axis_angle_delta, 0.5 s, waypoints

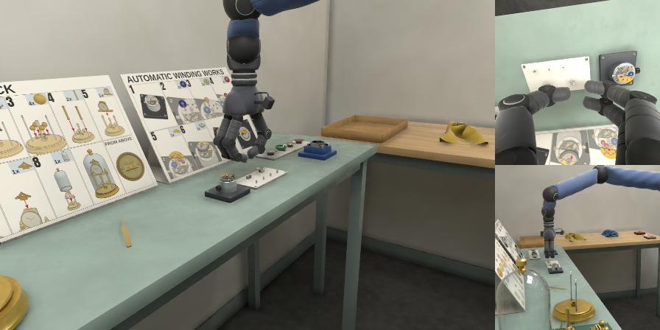R 914 -180 63, -1 1 -100, 0 100 1, 19, tips 0 -22 159, 15 20 160, -15 20 160. Base. Camera 256 434 314, 70 -66 -29, -69 -72 -2

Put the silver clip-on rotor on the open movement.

position: 1.1 -4.6 0.1; rotation: -0.01 0.00 -1.00 51.3; gripper: 2.0; thumb: 0.0 0.0 0.0; index: 0.0 0.0 0.0; middle: 0.0 0.0 0.0
base: 0.0 0.0 0.0
